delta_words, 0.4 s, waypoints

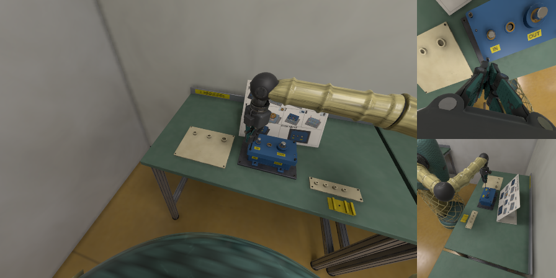R 178 499 494, 1 100 0, 56 0 -83, 4. Base. Camera 669, 0 72 70, 100 0 0

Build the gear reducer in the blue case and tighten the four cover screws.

R left 2 down 1 away 10 cw 46 tipleft 1 close 4 B500500500
